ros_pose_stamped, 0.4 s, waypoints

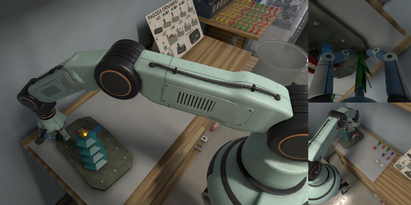R 645 246 808, 7 -1 -100, 100 3 7, 38, tips 0 -27 146, 23 14 146, -24 13 146. Base. Camera 73 374 1516, 40 -52 -75, -79 -61 0
pose: {position: {x: 0.6449, y: 0.2459, z: 0.8077}, orientation: {x: 0.695, y: 0.718, z: 0.021, w: 0.030}}
gripper: {position: 0.0380}
thumb: {thumb_x: 0.0000, thumb_y: -0.0268, thumb_z: 0.1462}
index: {index_x: 0.0235, index_y: 0.0137, index_z: 0.1460}
middle: {middle_x: -0.0235, middle_y: 0.0134, middle_z: 0.1463}
base: {forward: 0.0000, left: 0.0000, turn_left: 0.000}

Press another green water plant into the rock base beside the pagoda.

pose: {position: {x: 0.6456, y: 0.2452, z: 0.8309}, orientation: {x: 0.695, y: 0.718, z: 0.021, w: 0.030}}
gripper: {position: 0.0386}
thumb: {thumb_x: 0.0000, thumb_y: -0.0271, thumb_z: 0.1462}
index: {index_x: 0.0238, index_y: 0.0141, index_z: 0.1460}
middle: {middle_x: -0.0238, middle_y: 0.0137, middle_z: 0.1462}
